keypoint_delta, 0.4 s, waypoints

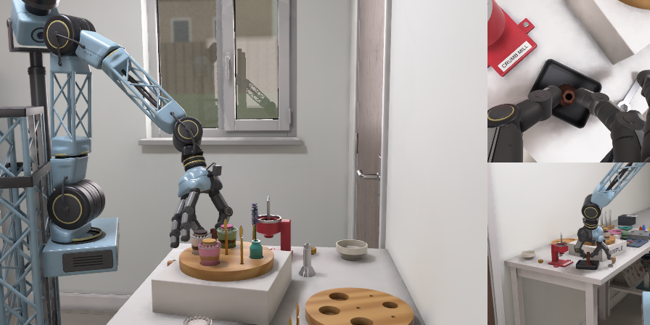R -87 350 1230, 25 87 -41, -81 -4 -58, 14, tips 0 -21 176, 30 94 177, 0 17 178, -30 95 176. Camera 417, 0 14 99, 100 1 0

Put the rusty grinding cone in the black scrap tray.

R501498500514501510485499490t500490500i500515493m500511500r500513493
